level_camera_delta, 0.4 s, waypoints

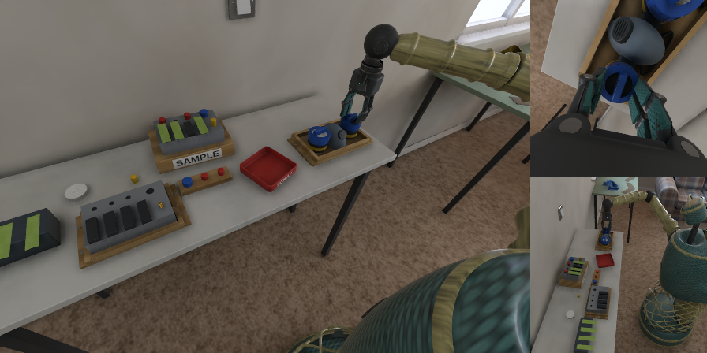R 329 471 748, -1 100 2, -71 -2 71, 49. Base. Camera 568, 4 73 68, 100 -5 0

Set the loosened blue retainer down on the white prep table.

R501501500499511500512 B500500500
